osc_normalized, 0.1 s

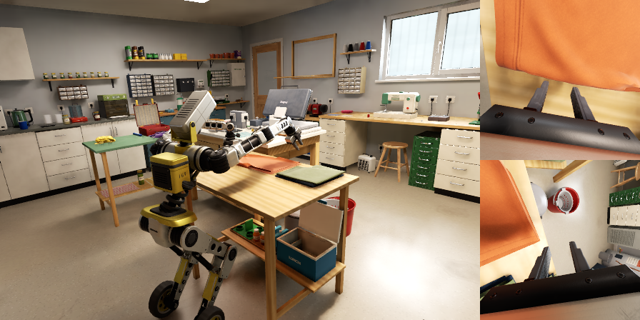R 733 -301 124, 58 -14 -80, 79 -16 60, 37. L 520 92 56, -1 0 -100, -24 -97 0, 44. Base. Camera -891 -1073 549, 76 59 -27, 60 -80 -5

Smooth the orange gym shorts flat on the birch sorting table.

[0.000, 0.000, 0.000, 0.000, 0.000, 0.000, 0.32, -0.020, -0.089, 0.008, 0.000, 0.000, 0.000, 0.20, 0.000, 0.000, 0.000]
